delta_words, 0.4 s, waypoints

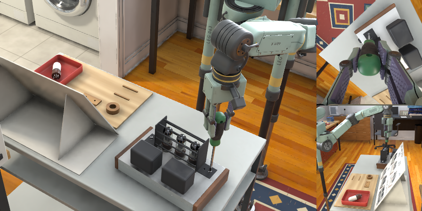R 184 809 880, 0 100 -1, -95 0 -33, 31. Base. Camera 1037, 3 65 76, 100 -4 0

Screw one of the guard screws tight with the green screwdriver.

R left 2 down 2 cw 55 close 12 B500500500
